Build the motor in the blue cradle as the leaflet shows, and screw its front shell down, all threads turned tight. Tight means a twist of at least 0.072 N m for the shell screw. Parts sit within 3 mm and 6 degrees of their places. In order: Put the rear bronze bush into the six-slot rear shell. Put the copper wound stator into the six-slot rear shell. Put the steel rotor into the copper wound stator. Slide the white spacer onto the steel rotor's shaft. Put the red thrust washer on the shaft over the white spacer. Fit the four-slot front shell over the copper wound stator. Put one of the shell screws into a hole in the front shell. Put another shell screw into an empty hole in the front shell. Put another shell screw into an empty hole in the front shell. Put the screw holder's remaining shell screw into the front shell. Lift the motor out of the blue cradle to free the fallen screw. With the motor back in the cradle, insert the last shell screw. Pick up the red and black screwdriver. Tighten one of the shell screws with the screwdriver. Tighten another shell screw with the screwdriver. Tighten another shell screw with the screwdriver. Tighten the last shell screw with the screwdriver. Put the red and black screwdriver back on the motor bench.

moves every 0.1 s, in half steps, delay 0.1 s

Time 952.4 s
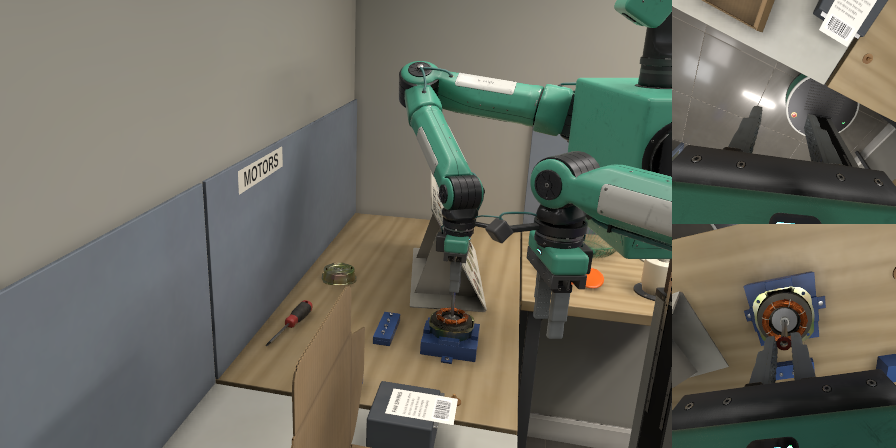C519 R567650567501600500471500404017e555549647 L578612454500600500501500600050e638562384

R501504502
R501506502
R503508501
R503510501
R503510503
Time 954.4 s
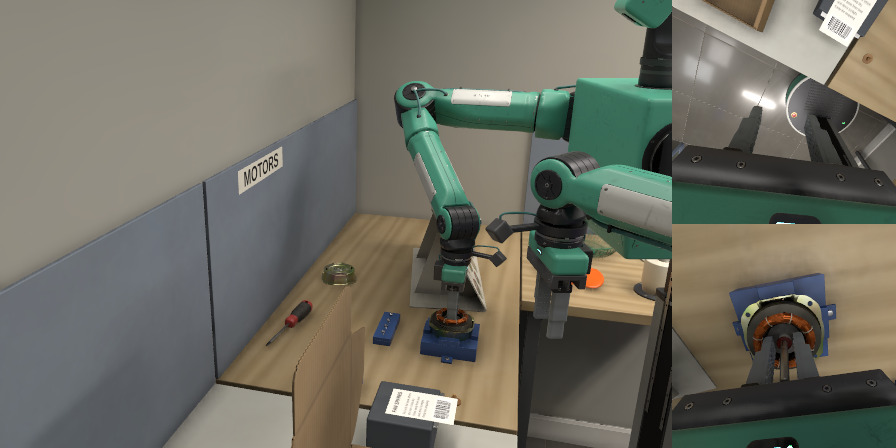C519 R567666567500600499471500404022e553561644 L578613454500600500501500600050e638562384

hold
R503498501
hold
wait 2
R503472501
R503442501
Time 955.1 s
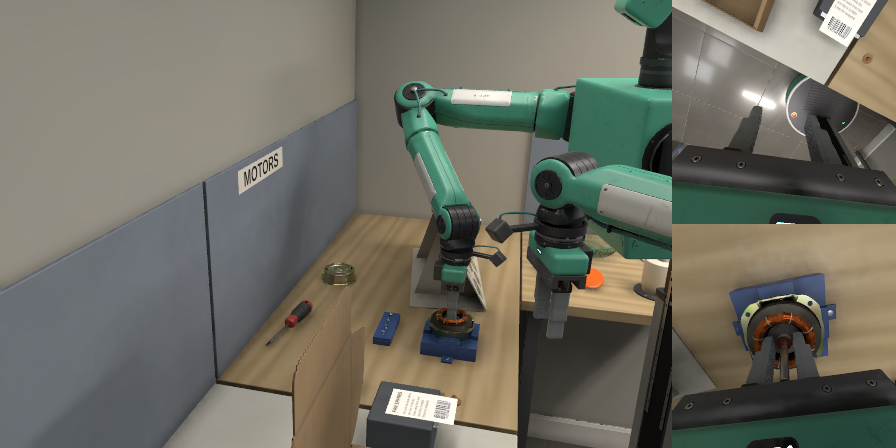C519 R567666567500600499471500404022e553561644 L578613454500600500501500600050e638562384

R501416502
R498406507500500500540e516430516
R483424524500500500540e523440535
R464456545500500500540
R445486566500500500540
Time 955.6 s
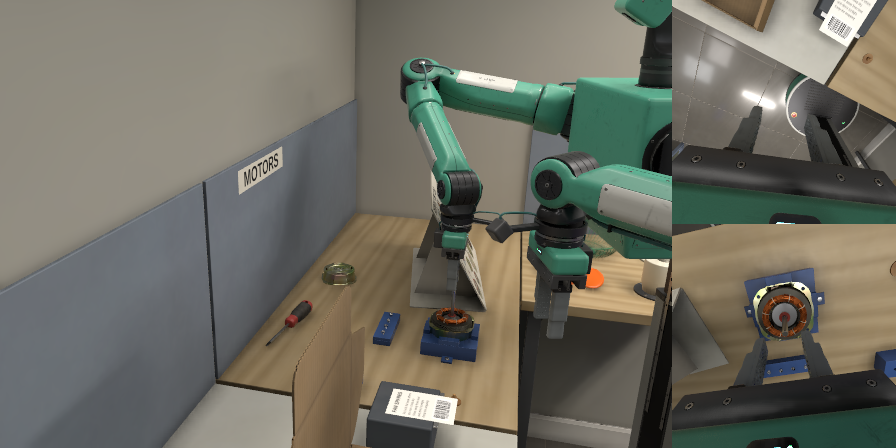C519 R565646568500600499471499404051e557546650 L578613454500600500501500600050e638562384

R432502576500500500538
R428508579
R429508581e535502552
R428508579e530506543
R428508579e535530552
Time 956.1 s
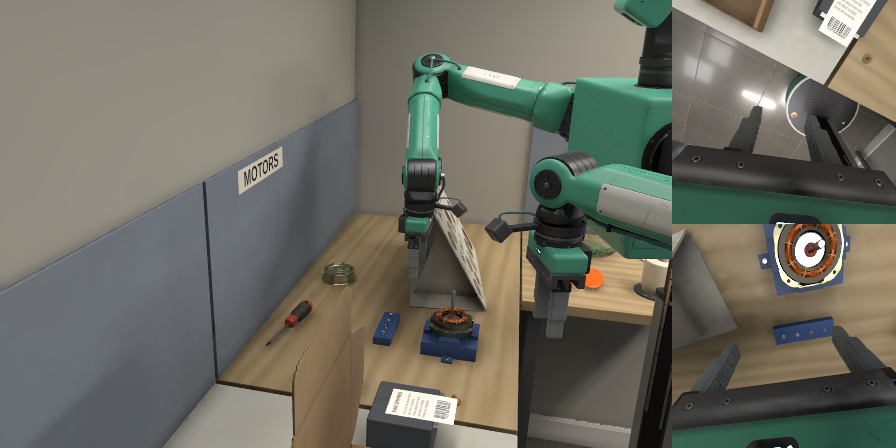C519 R547646588501600499471499404108e567545667 L577613455500600500501500600050e638562384

R432510582e534534548
R437510585e528522535
R441506586
R447508590
R452508593
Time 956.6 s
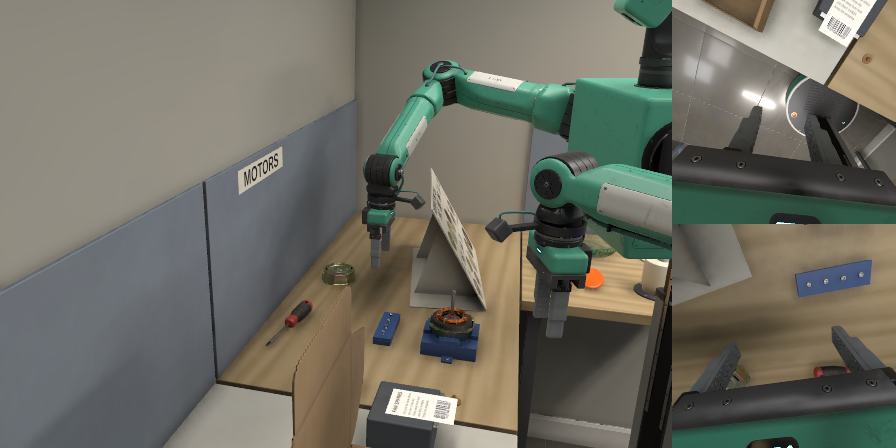C519 R528649611501600499471499404108e576551679 L577612455500600500501500600050e638562384

R457508595
R460508599e524508522
R460508599e517506515
R460506599
R461510596
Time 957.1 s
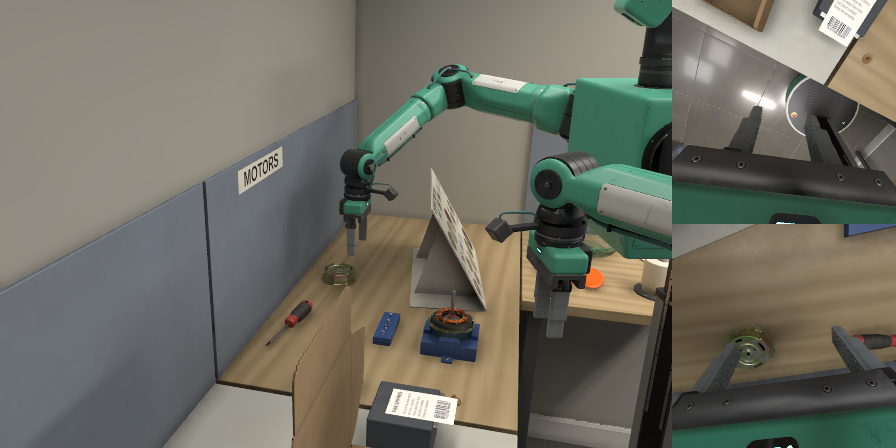C519 R516652637501600499471499404108e583554686 L578612455500600500501500600050e638562384

R465518589
R470528577
R476536556
R484544536
R491552519
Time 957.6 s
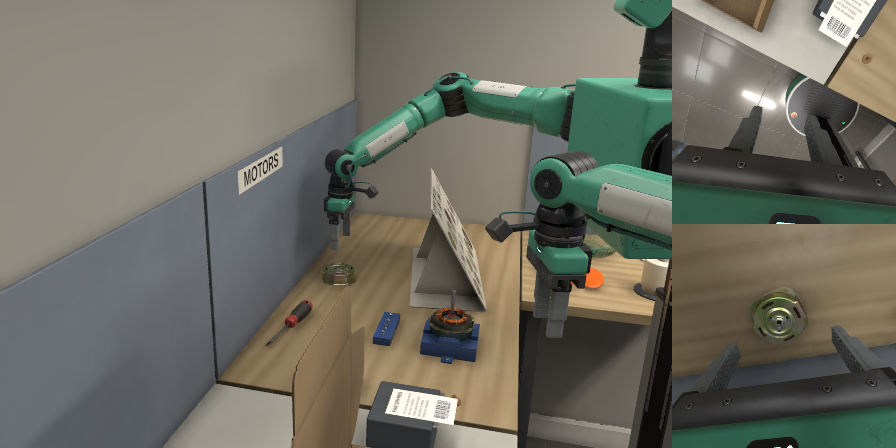C519 R507658660501600499471499404108e584560687 L578612455500600500501500600050e638562384

R497556511e480526483
R499552504
R503540501
R504522499
hold
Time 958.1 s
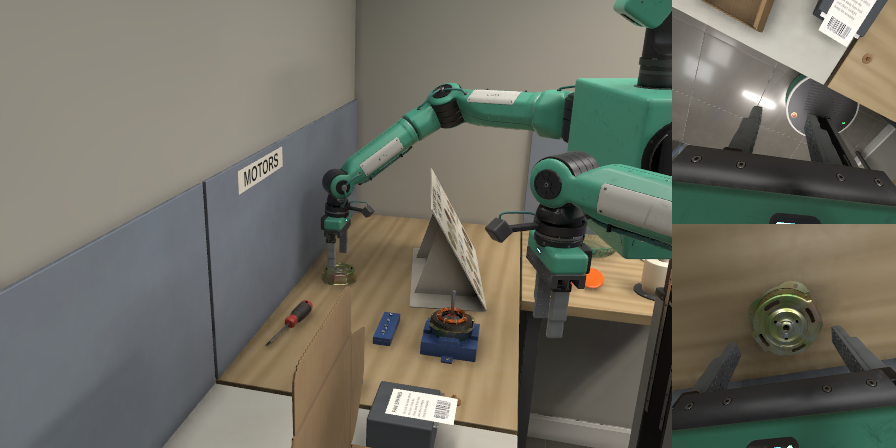C519 R505672663501600499471500404108e581566684 L577612455500600500501500600050e638562384

R502498499
hold
R502498499500504500500
R502496499500526500500
R504494499500552500500
R504494499500578500500
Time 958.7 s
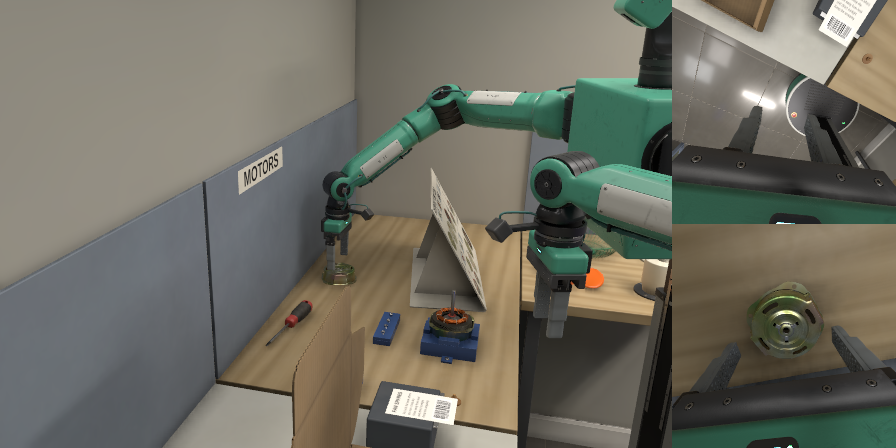C519 R505673663501600500463500407108e580567684 L578612455500600500501500600050e638562384

R505494496500596500500
R505494496500602500500e503502501
R503496497500600500500
R504504499500580500500
R506514498500556500500
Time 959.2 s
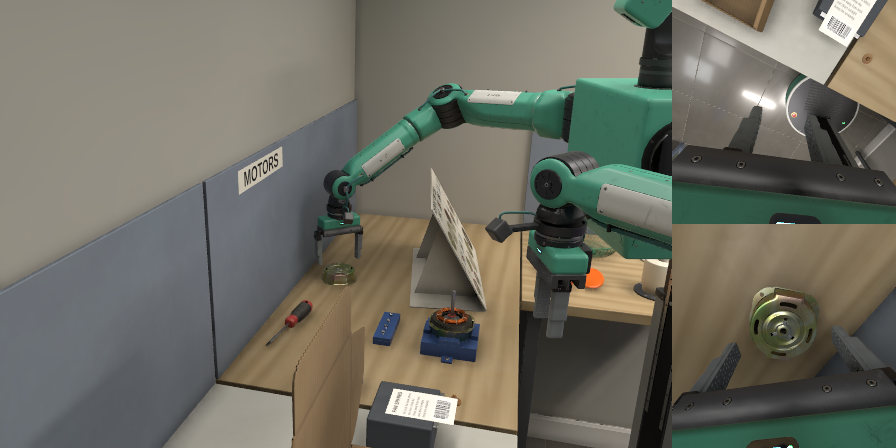C519 R506672662500600500406500467108e581566684 L578612455500600500501500600050e638562384

R504530499500530500500
R502540499500510500500
R502536499
R502528499
R502514499
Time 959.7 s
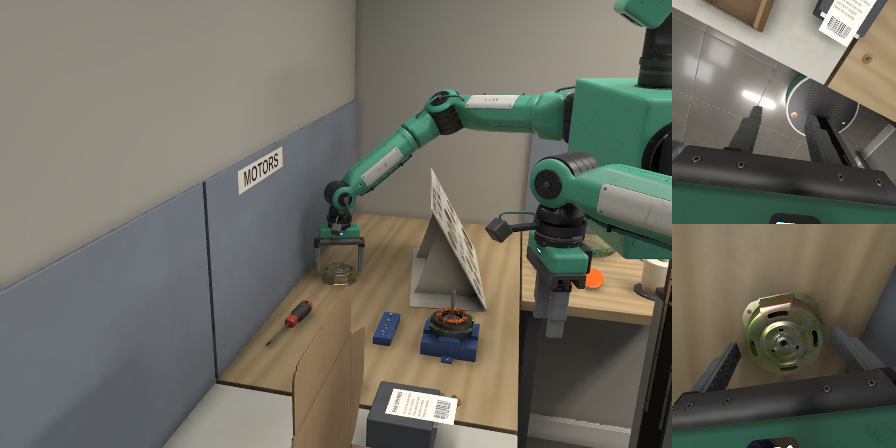C519 R506680661501600500400501494108e579571682 L577612455500600500501500600050e638562384

R503502501500500500460
R502496499500500500460
R502498499500500500460
R502498499501500502490
R502498499501500502490
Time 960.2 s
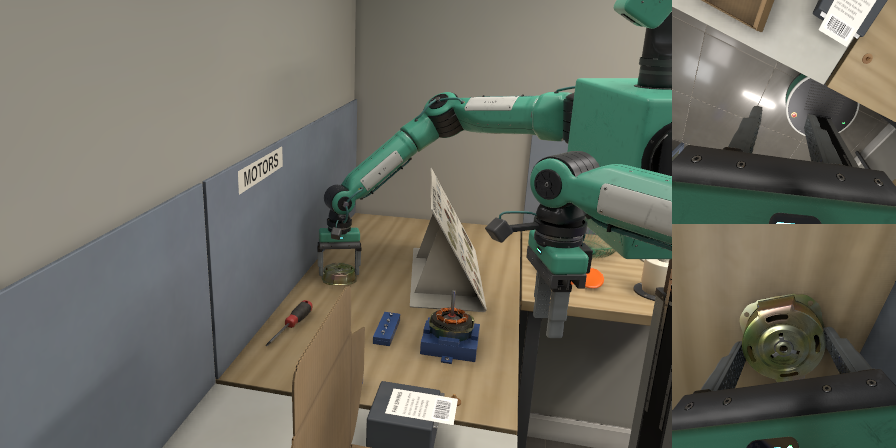C519 R506682661501600500400501494090e579572682 L578612455500600500501500600050e638562384

R503498501500500500490
hold
hold
R502498499
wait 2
R505474494
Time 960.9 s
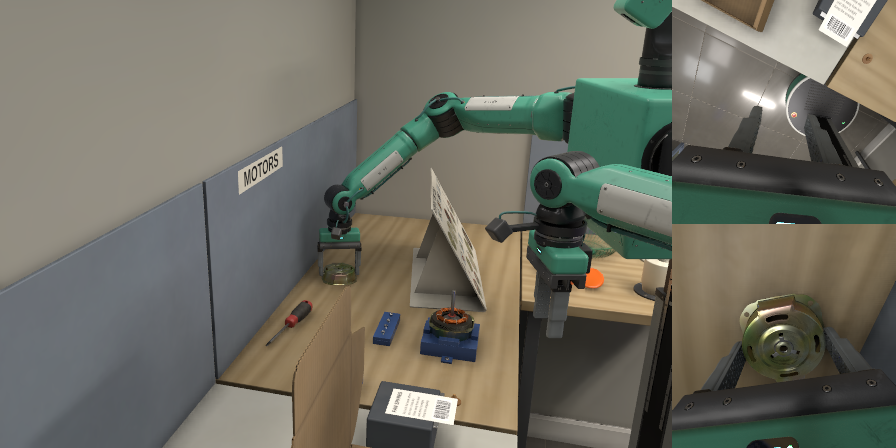C519 R506682662500600500400500494090e579572682 L578612455500600500501500600050e638562384

R509452482500504500500
R522446455500522500500
R533454427500542500500
R541460410500550500500e503482503
R543464403499552498500e494490495
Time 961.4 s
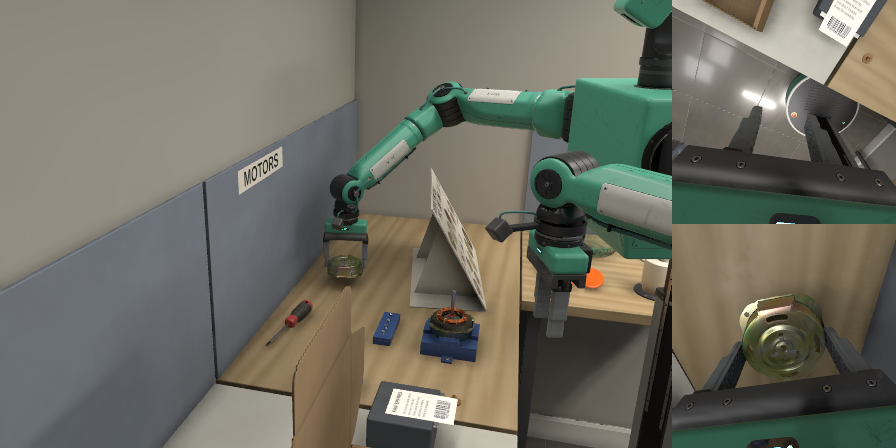C519 R511671649500600500401500515090e581565684 L578612455500600500501500600050e638562384

R543466403499552498500
R543466403500552500500
R545466402500552500500
R545466402498552501500
R548466405498552501500e476484476
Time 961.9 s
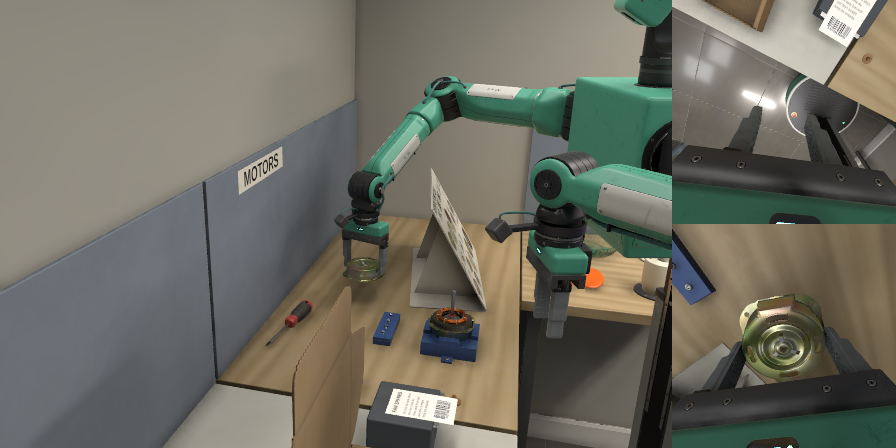C519 R522662622500600501420500560090e578561682 L578613455500600500501500600050e638561384

R553466410499552498500e472482471
R561468414499552498500
R566468416499552498500
R571466421500554500500
R575466424500554500500
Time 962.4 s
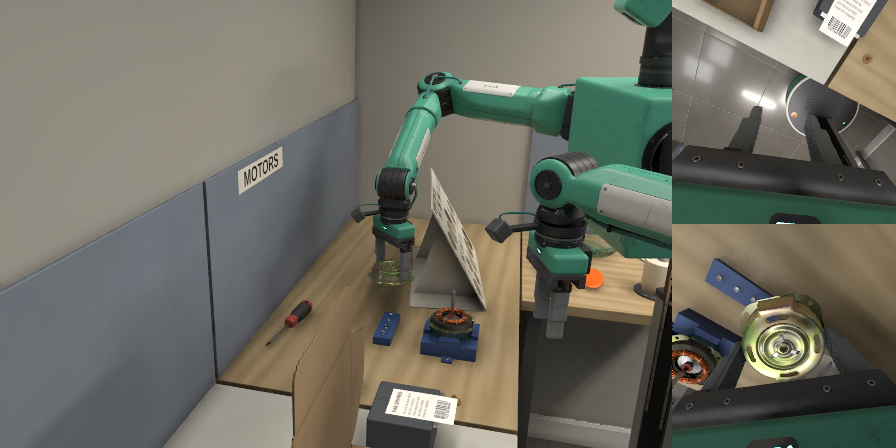C519 R538653598500600500458500591090e572557675 L578612454500600500501500600050e638561384

R575468424499552498500e468488460
R574468422499552498500
R574466422500552500500
R573470427500552500500
R566480435500546500500
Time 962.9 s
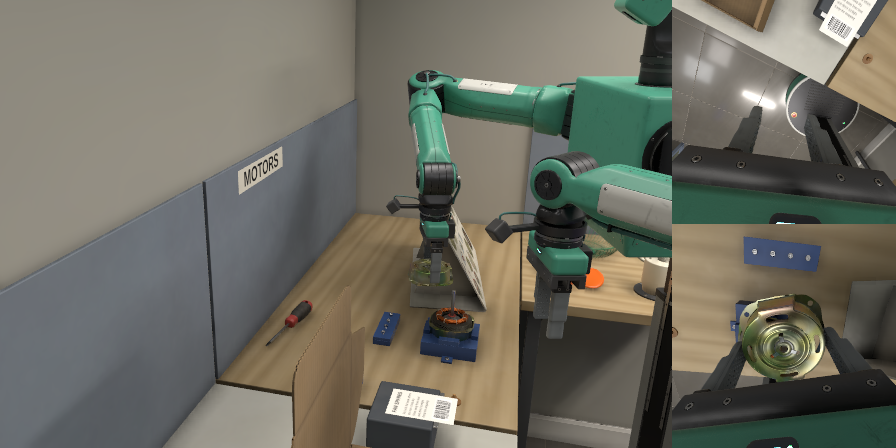C519 R558644576500600501506499600090e563555664 L578613454500600500501500600050e638561384

R555494447499538498500e471510446
R532510469497522499500e482512464
R513520489498508501500
R504516501
hold
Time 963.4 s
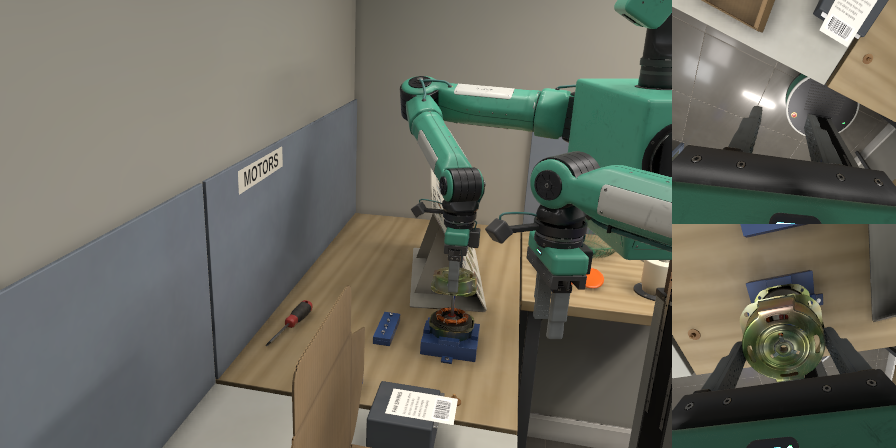C519 R567646566501600500529500596090e557558653 L577613454500600500501500600050e638562384

hold
hold
hold
R501500502
R501504502
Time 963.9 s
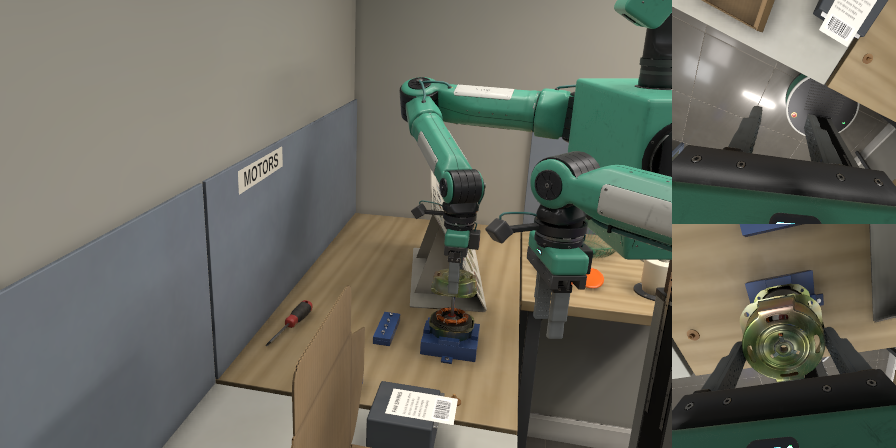C519 R567646566501600500529500596090e557559653 L578613454500600500501500600050e638562384

R503508503
R503510503
R503508501
R503506501
R501508502
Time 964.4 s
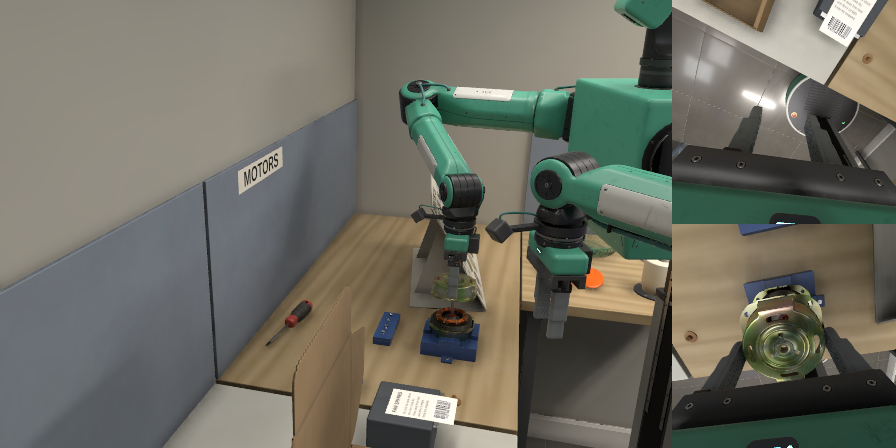C519 R567649566501600500528500596090e557560653 L578613454500600500501500600050e638562384

R501508502
R503510501
R503510503
R503510503
R503508501
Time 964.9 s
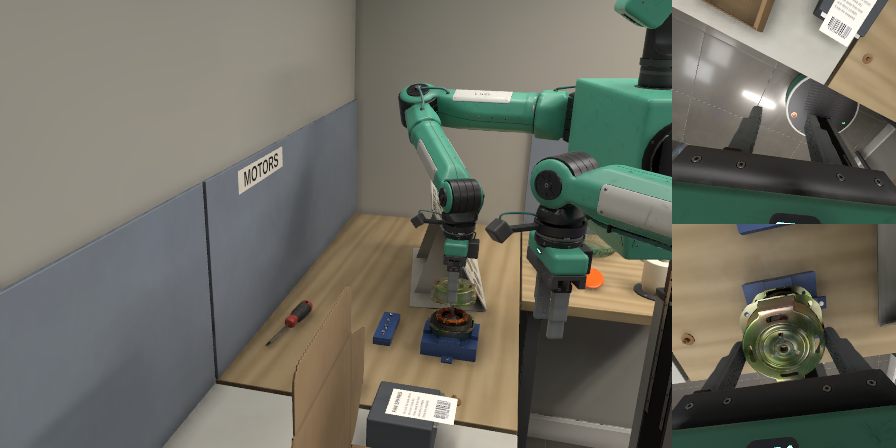C519 R567652566500600500529500596090e557562652 L578613454500600500501500600050e638562384

R503510501
R503510501
R503510501
hold
hold
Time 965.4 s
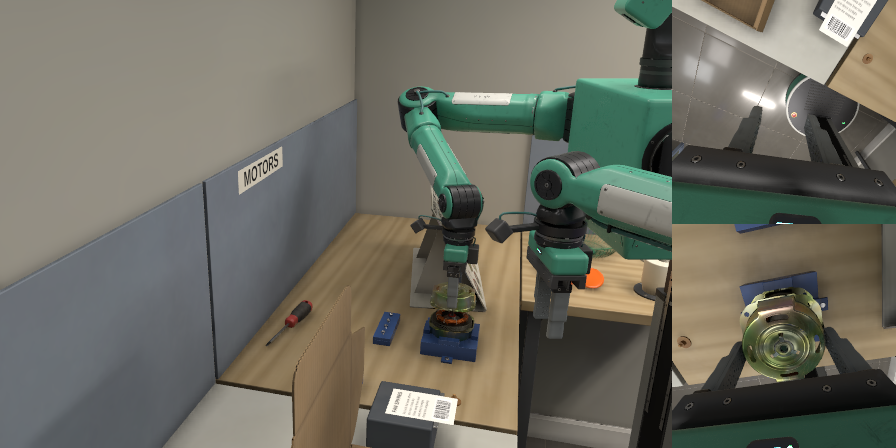C519 R567655566501600500529500596090e556564652 L578613454500600500501500600050e638562384

hold
R501514502
R501532502
R501540502e496520489
R503536501
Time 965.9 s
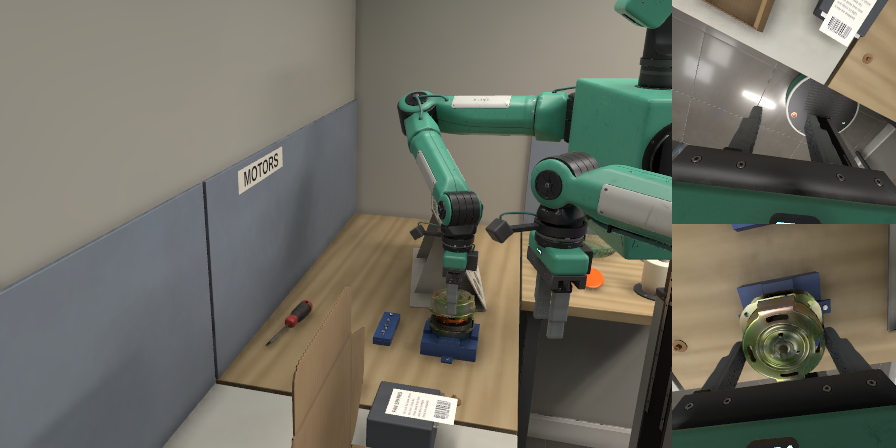C519 R567661566501600500529500596090e556568651 L578612454500600500501500600050e638562384

R503520501
hold
hold
hold
R503502501
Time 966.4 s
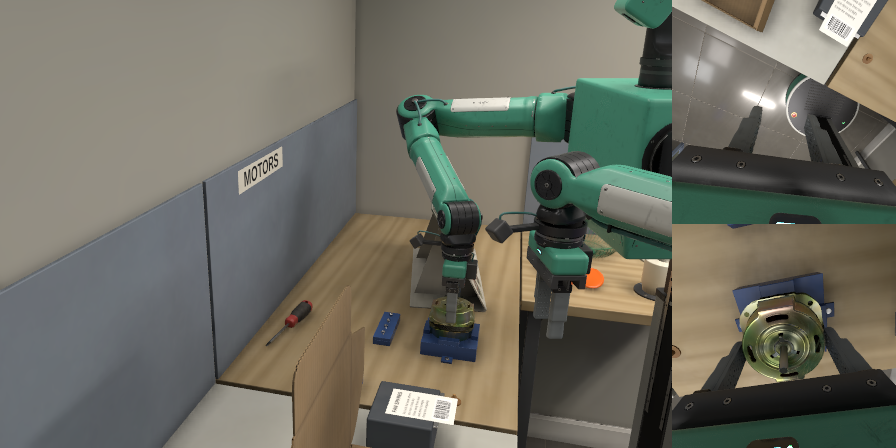C519 R567663566500600500529500596090e556570650 L578613454500600500501500600050e638562384

R503504501
R503506503
R503508503
R503510501
R501510502
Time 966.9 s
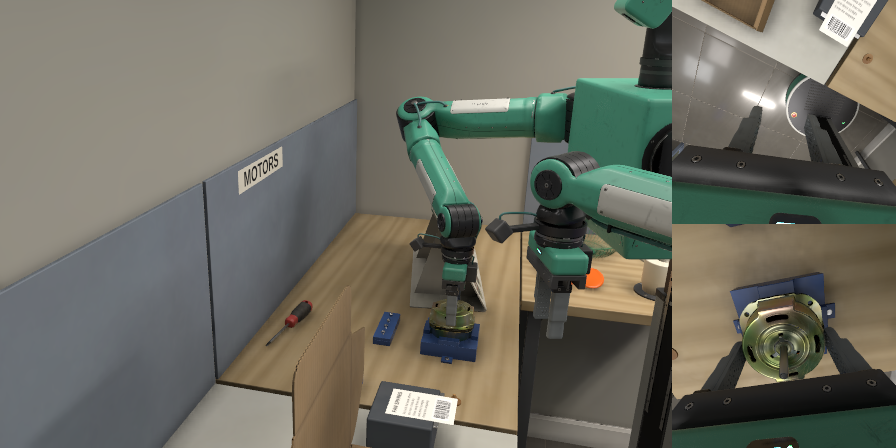C519 R567666566501600500529500596090e556571650 L578613454500600500501500600050e638562384

R501510502
R503506501
R503498501
hold
hold
hold
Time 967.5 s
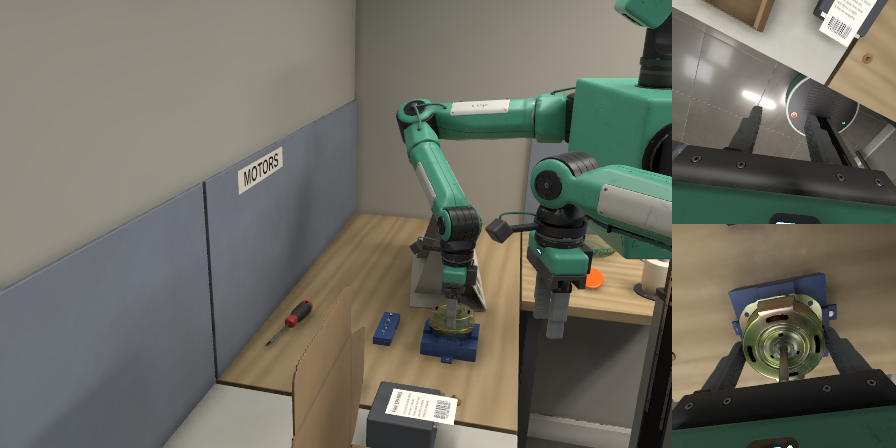C519 R567667566501600500528500596090e556572650 L578613454500600500501500600050e638562384

hold
hold
R501498502500500500514
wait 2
R503500501
R503498501
R503476501
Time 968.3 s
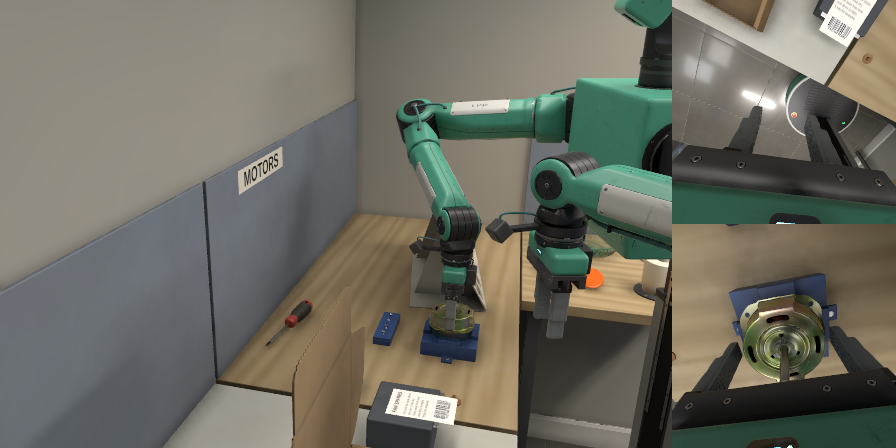C519 R567667566501600500528500596104e556572650 L578613454500600500501500600050e638562384

R503446501
R503418503
R503400503e505434515 Le494500502
R503390501e507424515
R503388501e511428513
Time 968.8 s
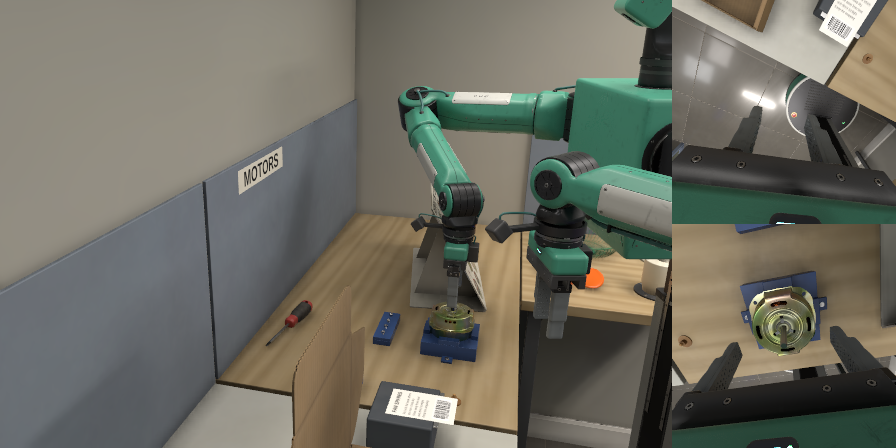C519 R567651566500600500529500596104e557562652 L578613454500600500501500600050e638562384

R503388501e514432512
R503390503e517434514
R502398512
R501410523500498500460
R499432544500474500460
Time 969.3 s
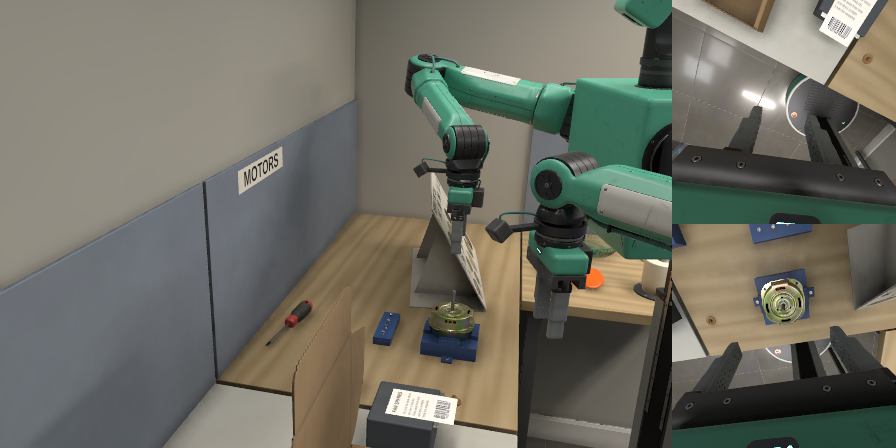C519 R567620567500600500529500596104e561543657 L578612454500600500501500600050e638562384

R500450565500440500460
R498470587500420500477
R495488602500410500500e578518595
R495496611500408500500e591524595
R496498613500406500500e597532589
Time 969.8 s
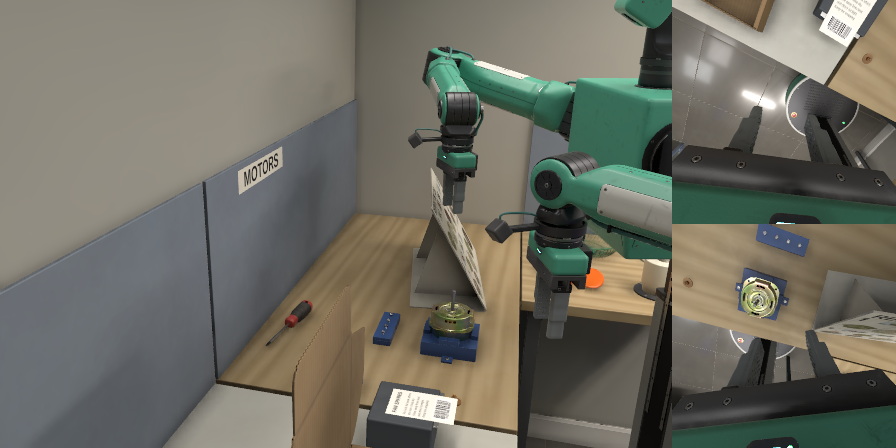C519 R566609586500600500474500596050e577542678 L578613454500600500501500600050e638562384

R498498612502406499500e602534583
R498498612503406501500e607532573
R501498609501406502500e610532562
R510498606500406500500
R526498603500406500500
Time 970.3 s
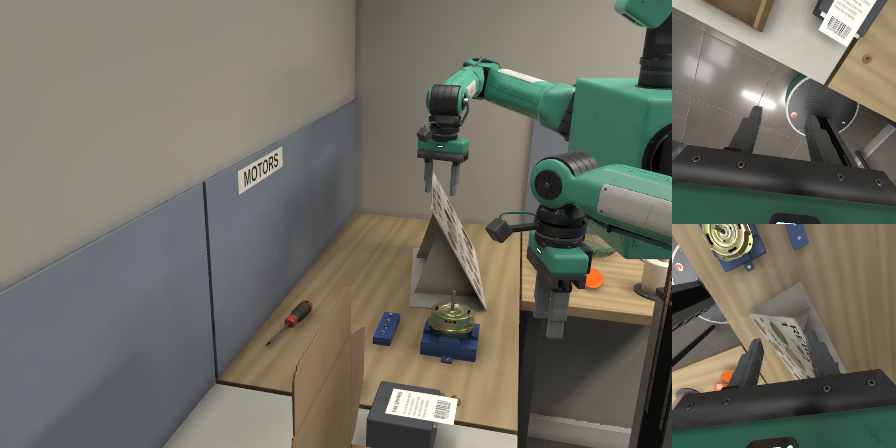C519 R565608620500600499406500533050e613552703 L578612455500600500501500600050e638562384

R539498599501406502500
R553498594503406501500
R562498591503406501500
R566498590502406499500
R566498588502408499500e630544495
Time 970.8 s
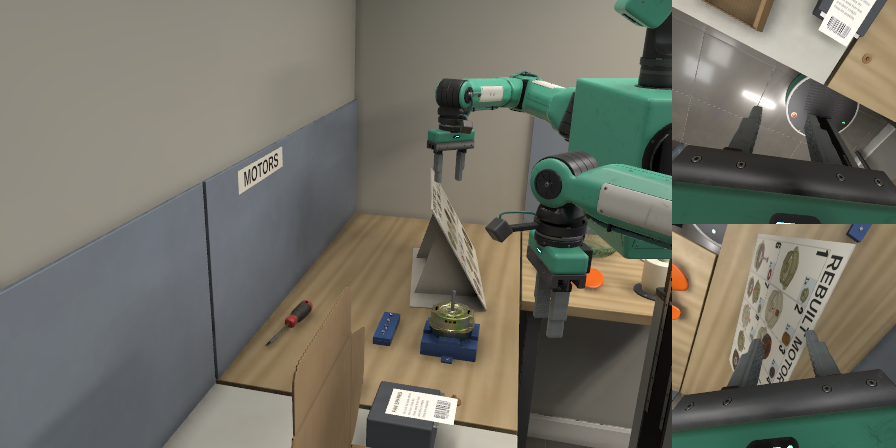C519 R576608644500600499410499456050e643562709 L578612455500600500501500600050e638562384

R566498588502406499500e625548484
R563500587502406499500e621548477
R556514577500410500500e604538471
R547530563502418499500e583528472
R533552546502446499500e559516475
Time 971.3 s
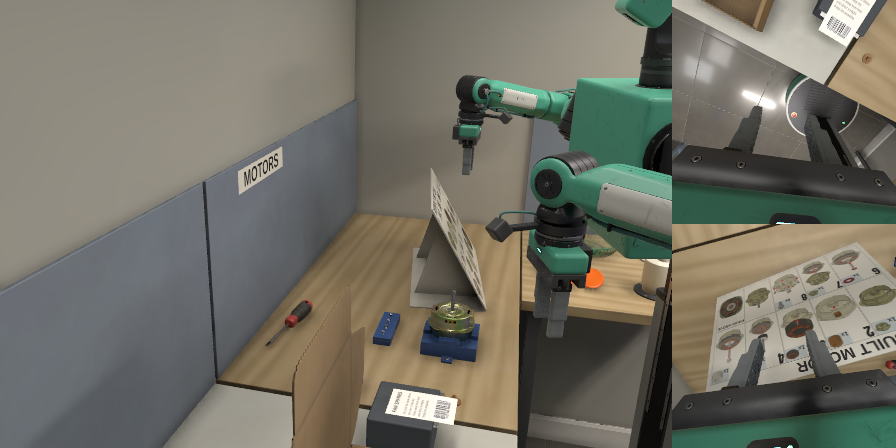C519 R594609667500600499476499403050e677574704 L578612455500600500501500600050e637562384

R522572529e542506480
R511576513e528500489
R504568505e513498496
R503542501
R504514499
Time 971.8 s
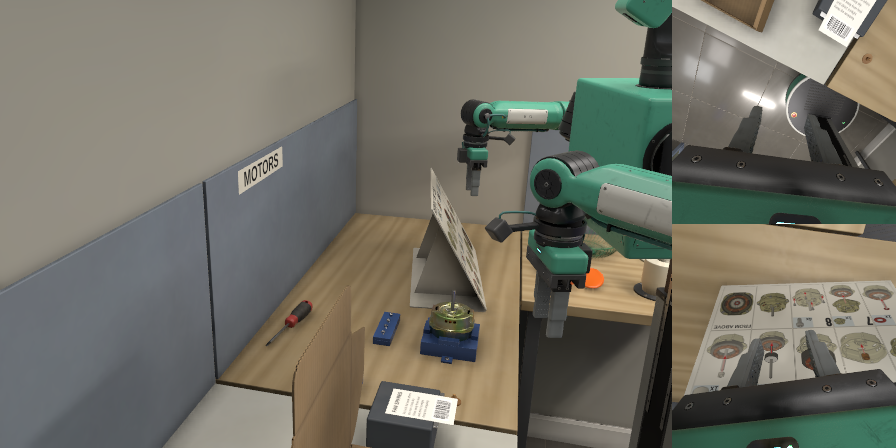C519 R599627675501600499499499400050e688576699 L578612455500600500501500600050e637562384

hold
hold
hold
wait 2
R499498498
hold
